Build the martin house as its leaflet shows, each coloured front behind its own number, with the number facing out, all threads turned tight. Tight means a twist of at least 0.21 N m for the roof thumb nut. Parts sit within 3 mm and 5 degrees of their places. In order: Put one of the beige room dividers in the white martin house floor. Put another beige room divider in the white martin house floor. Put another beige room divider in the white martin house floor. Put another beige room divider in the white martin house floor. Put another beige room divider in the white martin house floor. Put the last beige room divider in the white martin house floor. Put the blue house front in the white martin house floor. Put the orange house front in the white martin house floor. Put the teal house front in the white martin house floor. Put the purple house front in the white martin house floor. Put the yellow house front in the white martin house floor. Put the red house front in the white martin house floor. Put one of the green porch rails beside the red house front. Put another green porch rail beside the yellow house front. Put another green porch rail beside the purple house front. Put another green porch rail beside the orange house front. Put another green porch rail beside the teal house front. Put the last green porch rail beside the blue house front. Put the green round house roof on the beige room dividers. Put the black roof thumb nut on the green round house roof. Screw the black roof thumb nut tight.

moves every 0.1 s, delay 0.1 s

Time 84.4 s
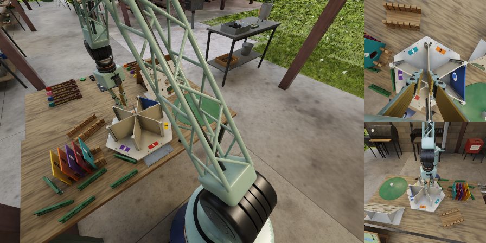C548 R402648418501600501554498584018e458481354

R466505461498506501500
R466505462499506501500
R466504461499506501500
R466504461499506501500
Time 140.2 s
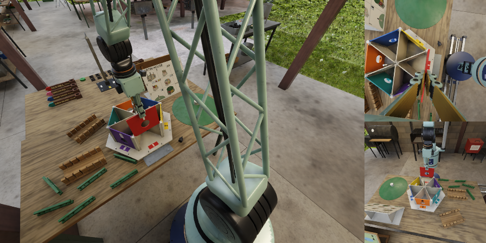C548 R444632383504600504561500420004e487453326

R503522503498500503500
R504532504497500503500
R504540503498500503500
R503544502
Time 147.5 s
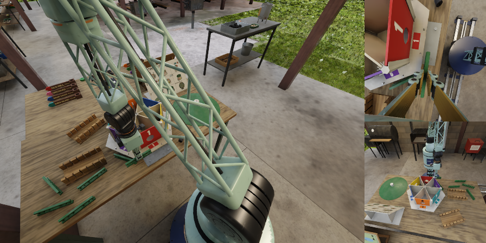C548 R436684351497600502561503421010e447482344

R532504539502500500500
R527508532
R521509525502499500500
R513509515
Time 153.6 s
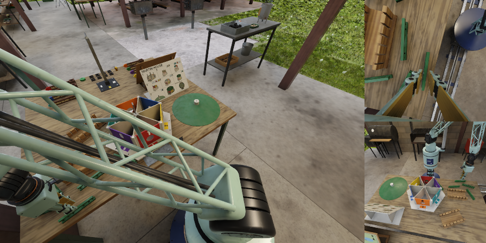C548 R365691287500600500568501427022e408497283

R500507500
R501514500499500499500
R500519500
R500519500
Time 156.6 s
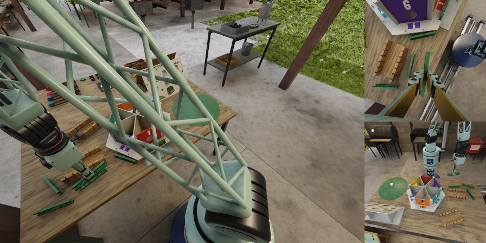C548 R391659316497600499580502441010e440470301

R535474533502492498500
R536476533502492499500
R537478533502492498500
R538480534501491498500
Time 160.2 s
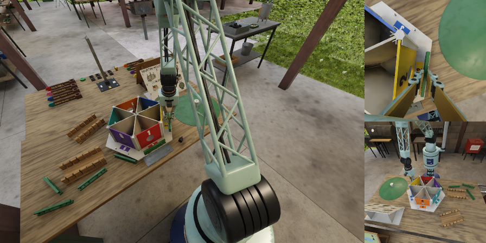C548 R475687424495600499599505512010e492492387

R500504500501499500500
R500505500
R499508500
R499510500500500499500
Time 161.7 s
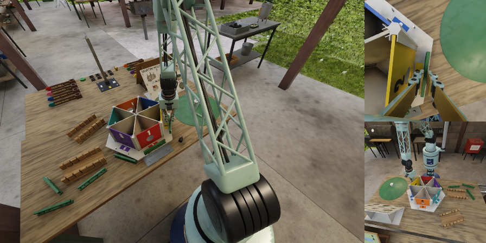C548 R475693424496600500599504513010e490496390

hold
hold
R500497500
R500488500
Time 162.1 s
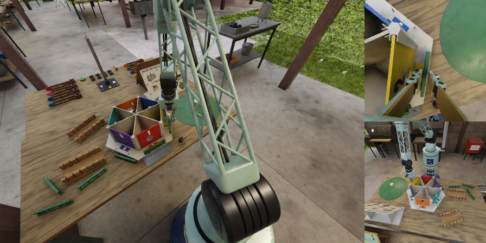C548 R475693424496600500599504513020e490496390

R500477500
R500465499
R499455498
R498450496
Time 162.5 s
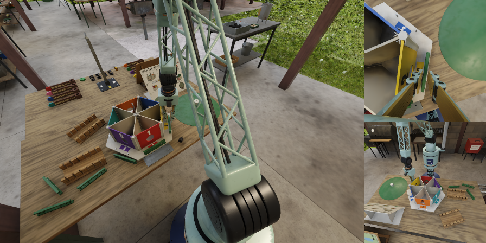C548 R475684423496600501599504513020e493488384

R496449493
R493449490
R490450486499501500500
R487454481498502499500
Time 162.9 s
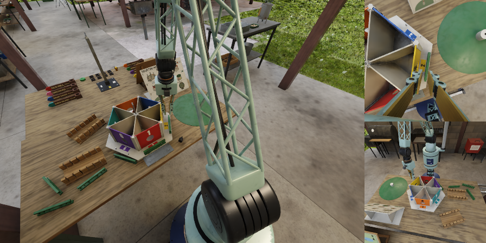C548 R473661421496600501599504513020e497473367

R483459475498503499500
R478465469499504500500
R474473464499506500500
R470483460498507499500
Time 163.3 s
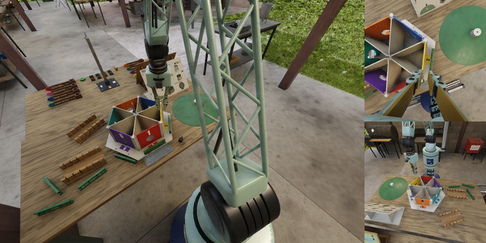C548 R466642410496600502600504509020e497460348

R468493458498508499500
R467501458498508500500
R468508458498508500500
R467513460498508501500
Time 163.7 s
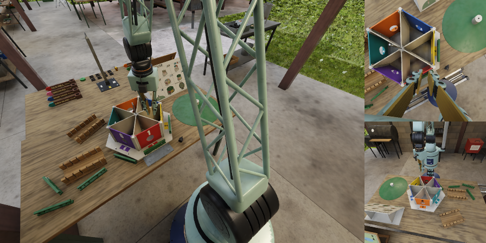C548 R453638393498600502600502497020e491456336

R468517460498508501500
R468520462498508501500
R468524463497508501540
R468526464498507501540
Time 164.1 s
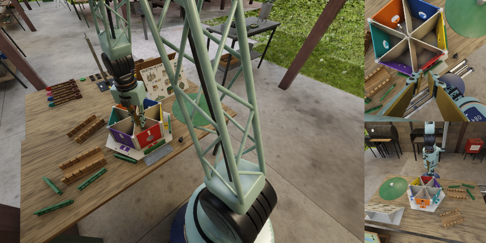C548 R439645375500600502599501484020e479458330

R468529468498507501540
R469533472498506501540
R472536481498505501540
R476538493498504501540
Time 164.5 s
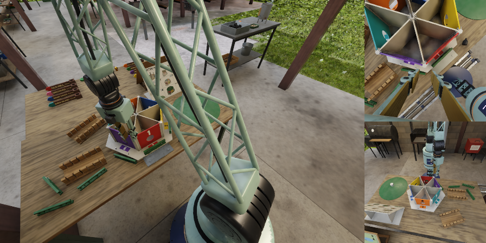C548 R425657362501600501596500474050e462465330

R480541502499503502540
R482546504499501502540
R481548499499501502540
R480547493500501501540
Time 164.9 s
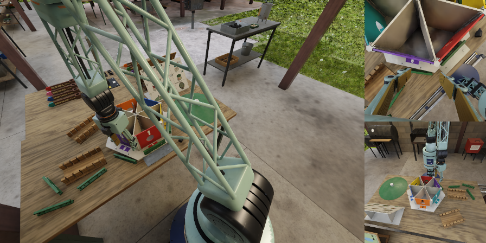C548 R416674361501600500595499470107e446479338

R482541488501500501540
R485531488501499502540
R490522490
R493516492
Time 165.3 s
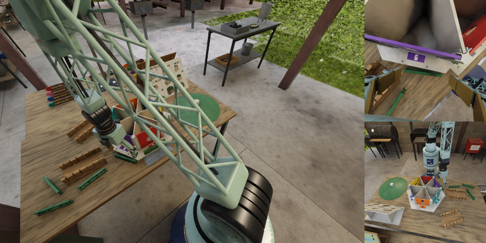C548 R408692357501600500595499469165e431493341

R494513494
R496507496
R499502498
hold
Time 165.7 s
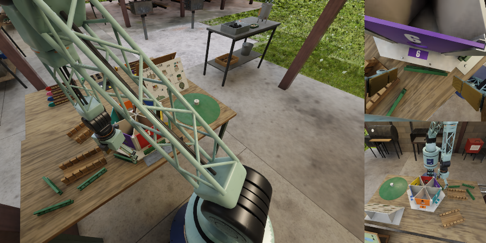C548 R406697354500600500595500470176e426497341

hold
hold
R500508500
R501517500499501500500
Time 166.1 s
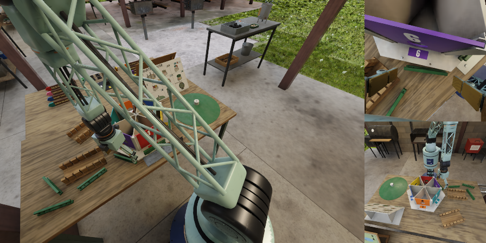C548 R406698354500600500595500469176e426497341

R501523500
R501523500
R500518500
R500512500
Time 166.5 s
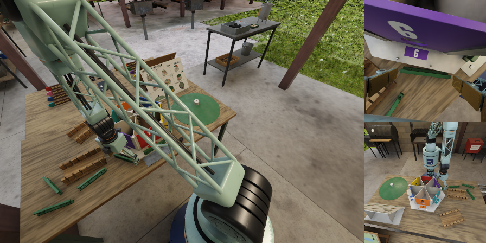C548 R406706354500600499595500469176e422505345

R500505500
hold
hold
R500499500500500500472
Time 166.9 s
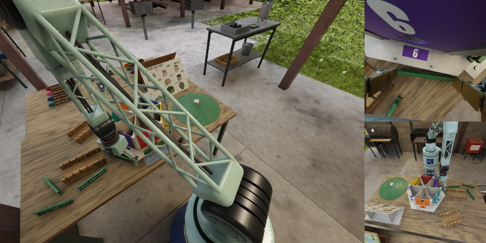C548 R406710354500600499595500469176e420508346

hold
hold
hold
hold
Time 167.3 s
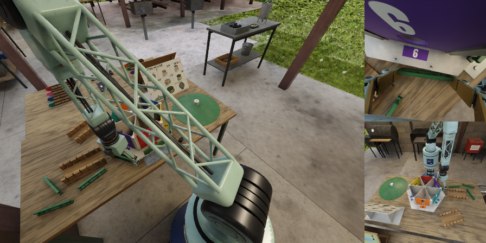C548 R406709354500600499595500469159e420508346

hold
hold
hold
R500493500
R500484500
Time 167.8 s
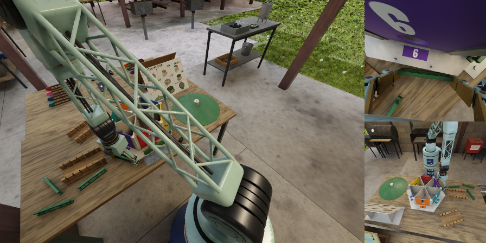C548 R406709354500600499595500469158e420508346

R500474500
R498470503500501500500
R494472510500502499500
R490479518500504499500
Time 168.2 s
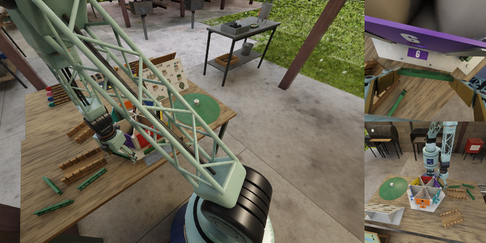C548 R405698355499600500595501468158e426499342

R487490521499505499500
R488499520500504500500
R491505515501503501500
R495505508
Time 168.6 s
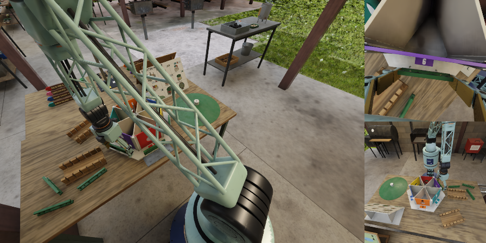C548 R400694364501600498592499462158e429497344

R498503503
R499502501
hold
hold
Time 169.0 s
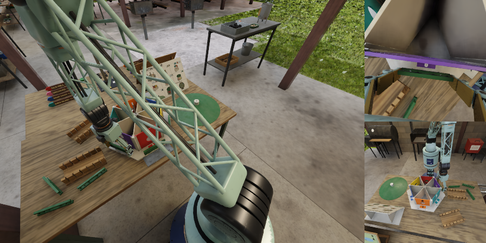C548 R399696365500600500592500461158e429498345

hold
R501502500
R501504501499500500500
R500506501
R500506500
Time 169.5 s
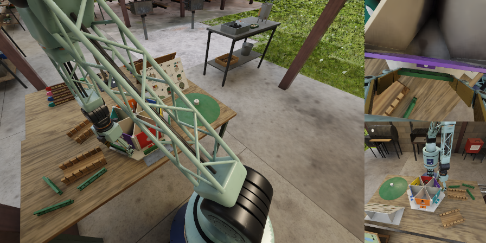C548 R400697365500600499592500461158e428499346

R500508500
R500509500
R500509500
R500509500
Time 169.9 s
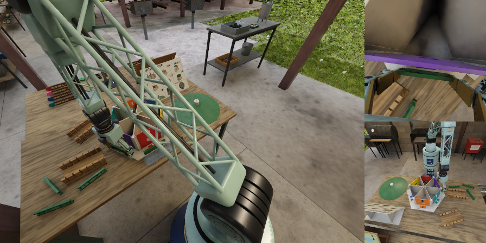C548 R399700365500600499592500461158e427502347

hold
hold
hold
R500501500500500500517
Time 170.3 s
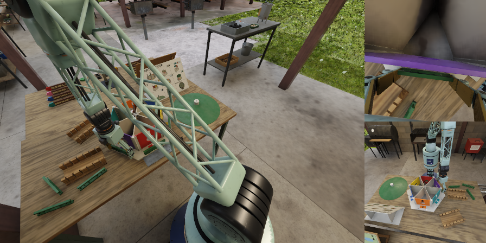C548 R399702365500600499592500461158e425504348

hold
hold
hold
hold
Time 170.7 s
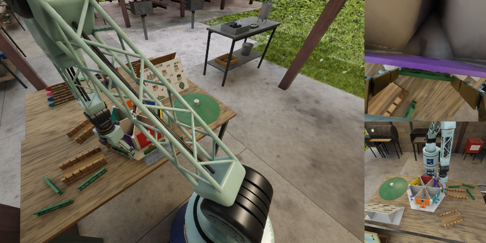C548 R399702365500600499592500461176e425504348

hold
R500498500
R500490500
R500481499500500500460
R499471497500500500460
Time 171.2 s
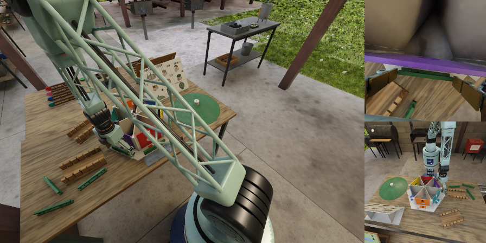C548 R399700365500600499592500461176e426502347

R495465494500501500460
R488466482500504500500
R480473470500507500500
R474484462500509499460
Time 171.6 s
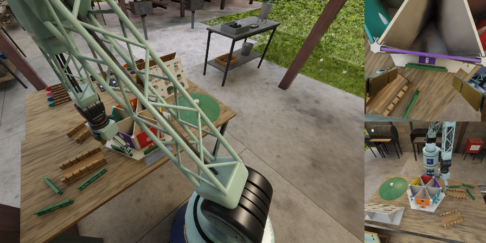C548 R397686361499600499591501458173e432491339

R471492459499511499460
R471499457499511499460
R471504458499511500460
R469510460499511501460
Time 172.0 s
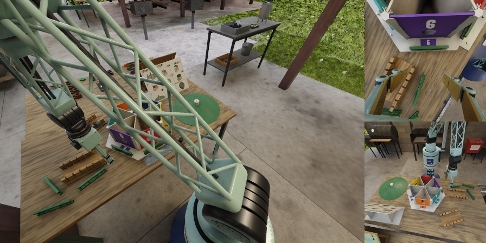C548 R385682344500600500583500444117e426488324

R470514464499510501460
R474517471499507501460
R478518480499504501460
R485514489499502501464
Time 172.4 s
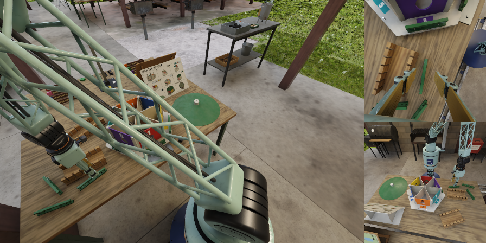C548 R372687329501600501574500433059e416494313

R492509495
R497505499
hold
hold
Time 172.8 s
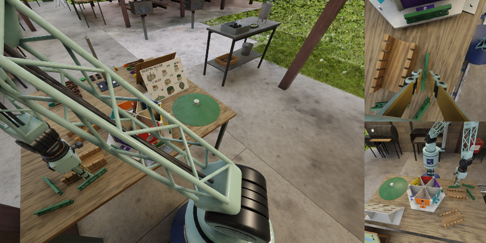C548 R368691325501600501573500432023e412498311

R500500500
hold
hold
R500507499
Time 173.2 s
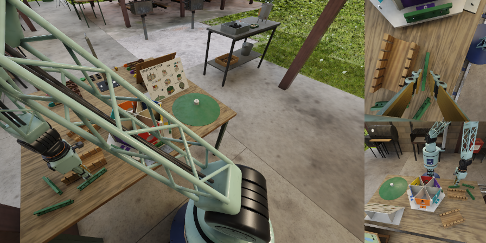C548 R368692325500600500573500432023e412498311

R500514499499499501500
R500519499
R500518500
R500514500
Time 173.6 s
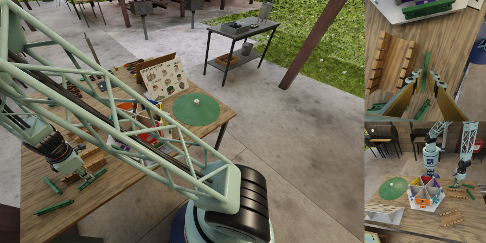C548 R368697325500600499574500432023e409502312

R500510500
hold
hold
hold
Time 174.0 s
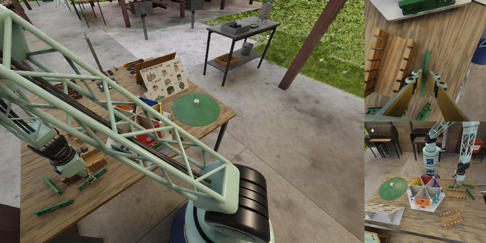C548 R368701325499600499574500432023e407506313

R500500500500500500477
hold
hold
hold
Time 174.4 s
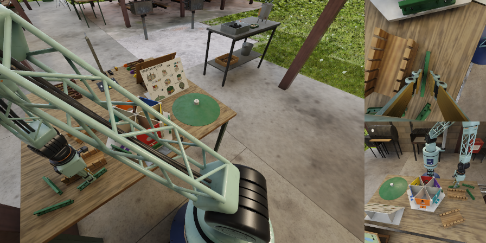C548 R368701325499600499574500432020e406506313

hold
hold
hold
hold
R500490500
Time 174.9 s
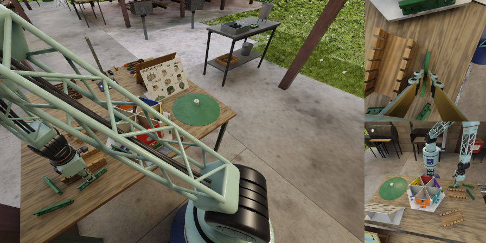C548 R368701325499600499574500432010e407506313

R500479502
R499466507
R496460515500501499500
R493459527
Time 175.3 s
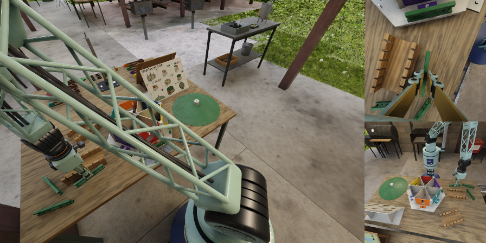C548 R367690327499600500573501432010e412499312

R490464538500501499500
R489472545
R490475548500502500500
R491479551500502500500
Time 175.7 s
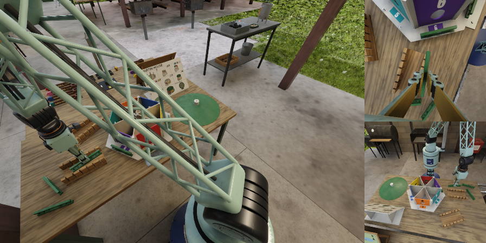C548 R363675344500600498572499431010e421491319

R493481552501502500500
R493482552501502500500
R494482551501502500500
R495483552501502499500
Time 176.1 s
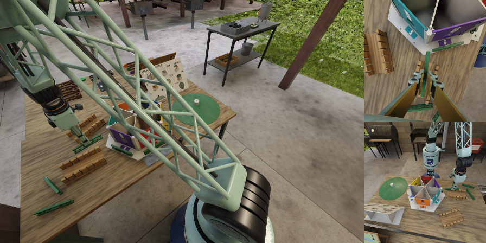C548 R360666366500600497570498429010e426492330

R495483552501502500500
R496483552501502500500
R498483552501502500500
R498485553501502500500
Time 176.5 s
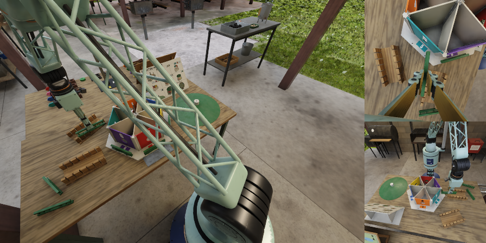C548 R358658389501600496568496427010e429495341

R499487553501502500500
R501488554501502500500
R503490554501502500500
R506494554501502500500
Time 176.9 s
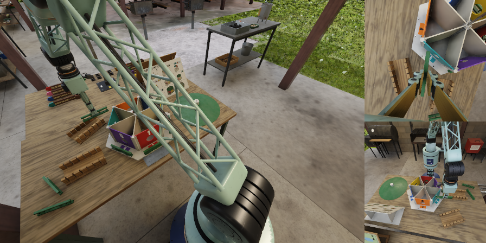C548 R359651416502600495565495425010e433503356

R509498554502502500500
R513506552502502500500
R517514549501502500500
R521525543501502500500
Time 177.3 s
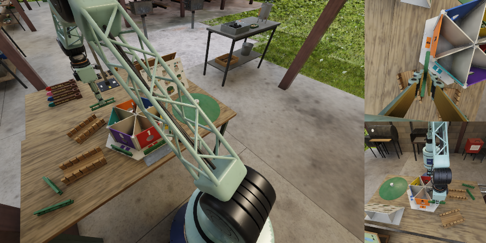C548 R363652436503600495563494423010e435510366

R525533536
R526538530502501500500
R528541525502501500500
R528543520501501500500
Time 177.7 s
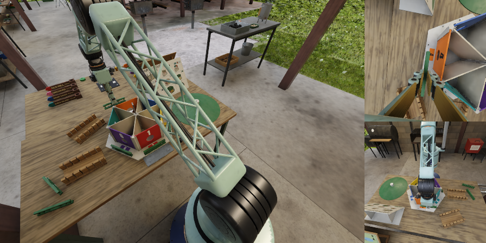C548 R374666451503600494562494421010e438521379

R527541516501501500500
R522534513
R516524509
R512517506
